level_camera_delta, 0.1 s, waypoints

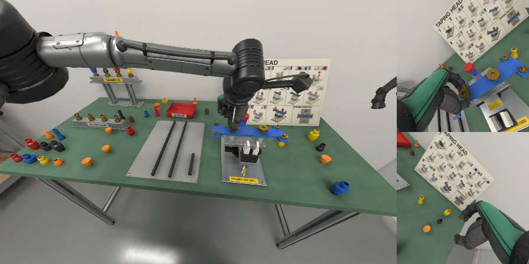R 508 193 304, 0 100 -2, -5 2 100, 40, tips 15 19 124, 23 74 126, 7 75 125, -10 41 66, -21 39 60. L 105 259 328, -1 100 -1, -14 -1 -99, 21, tips 15 -30 124, 23 -67 125, 6 -65 125, -10 -40 63, -21 -39 57. Base. Head 7 31. Camera 408, -1 65 76, 100 2 0

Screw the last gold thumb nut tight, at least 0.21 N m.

R500499501500500500501t500500500i500500500m501501500r500500499l500500500 L501499501499556499485t501485495i499510497m500507498r500500498l500499498 B500500500 E499500
